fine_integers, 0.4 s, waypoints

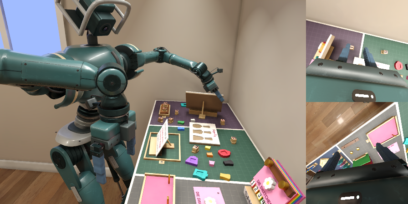R 376 -339 1051, 0 0 -100, 0 100 0, 110. L 488 504 975, 58 23 -78, 34 -94 -2, 41. Base. Camera 642 -680 1364, -42 84 -34, 90 45 0
37626,-33910,105082,21,31410,-4,11000,48800,50417,97533,-28062,-4903,-9783,4065,0,0,0

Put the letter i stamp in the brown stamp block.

37634,-33911,105075,21,31412,-3,11000,48892,50587,84731,-28142,-4700,-9794,4065,-16,0,1
